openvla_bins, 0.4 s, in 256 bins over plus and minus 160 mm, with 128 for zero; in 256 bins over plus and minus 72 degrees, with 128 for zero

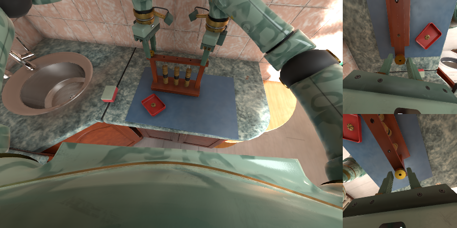R 144 -235 488, 0 44 90, 39 -82 41, 37. L -90 -275 505, 0 43 90, -44 81 -39, 37. Base. Camera 561, 0 -44 -90

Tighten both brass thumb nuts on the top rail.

128 127 128 128 128 128 1 128 128 128 128 128 128 1 128 128 128
